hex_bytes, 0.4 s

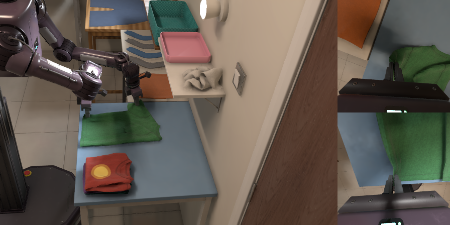R -301 1163 1369, 0 100 5, 14 5 -99, 4. L -62 1133 1454, 17 98 9, 44 1 -90, 4. Base. Camera 1203, 6 63 77, 100 -9 0

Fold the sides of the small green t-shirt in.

8008B576D8D57FF801F6C7B19A36BD88E8509FCF74800800800
